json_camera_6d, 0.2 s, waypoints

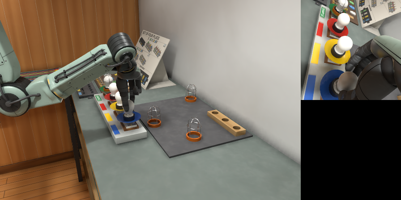R -83 12 949, 4 92 40, 8 -40 91, 42, tips 20 26 148, 31 87 150, 8 86 150, -14 49 80. Base. Camera 512, -3 -92 -39
{"arm": {"position": [-0.083, 0.012, 0.949], "rotation": [-0.996, 0.007, 0.086, 0.076, -0.399, 0.914], "gripper": 0.042, "thumb": [0.020, 0.026, 0.148], "index": [0.031, 0.087, 0.150], "middle": [0.008, 0.086, 0.150], "ring": [-0.014, 0.049, 0.080]}, "base": [0.000, 0.000, 0.000]}

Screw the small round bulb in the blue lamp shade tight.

{"arm": {"position": [-0.083, 0.012, 0.948], "rotation": [-0.998, 0.049, -0.037, -0.054, -0.396, 0.916], "gripper": 0.036, "thumb": [0.020, 0.027, 0.148], "index": [0.031, 0.083, 0.150], "middle": [0.008, 0.085, 0.150], "ring": [-0.014, 0.049, 0.079]}, "base": [0.000, 0.000, 0.000]}
